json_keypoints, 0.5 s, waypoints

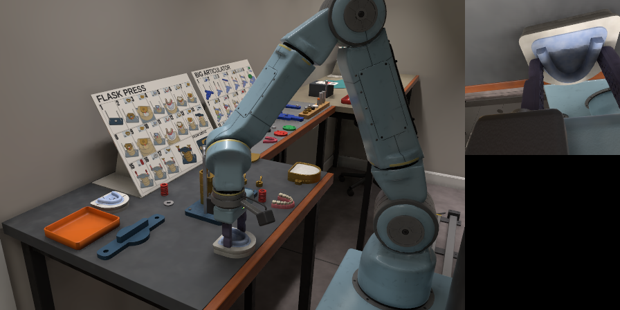R 365 184 32, -1 0 -100, 5 -100 0, 53. Camera 4 786 483, 47 -81 -35, -86 -51 0
{"arm": {"points": [365.2, 184.3, 152.1, 362.6, 220.8, 32.1, 366.4, 147.8, 32.1]}}

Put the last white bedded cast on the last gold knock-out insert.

{"arm": {"points": [370.1, 175.7, 192.1, 368.0, 207.5, 72.1, 371.2, 143.9, 72.1]}}
